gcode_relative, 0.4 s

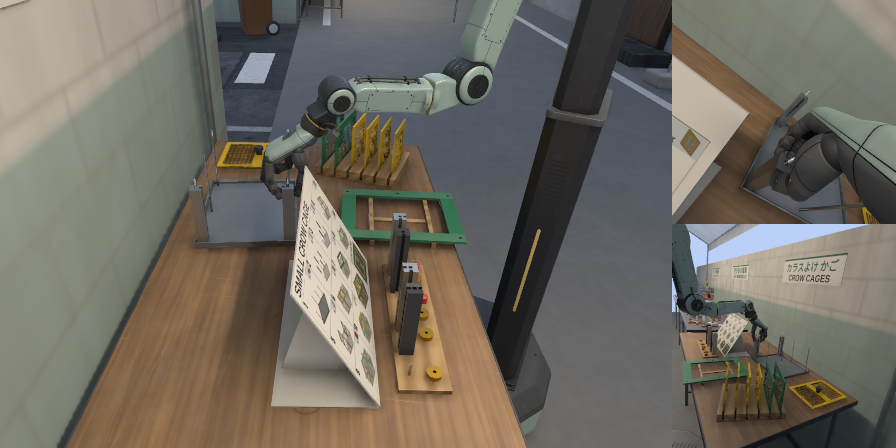R 448 417 157, -3 -1 -100, 85 52 -3, 24, tips 19 32 148, 31 74 150, 8 75 150, -13 51 67. Base. Camera -148 1260 737, 40 -74 -55, -87 -49 3

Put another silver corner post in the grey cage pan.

G91 G1 X0.1 Y0.1 Z1.5 A0.0 B0.0 C0.0 S27.1
M100 (thumb) -0.2 -7.9 1.2
M100 (index) 0.3 5.5 1.3
M100 (middle) 0.1 3.1 1.1
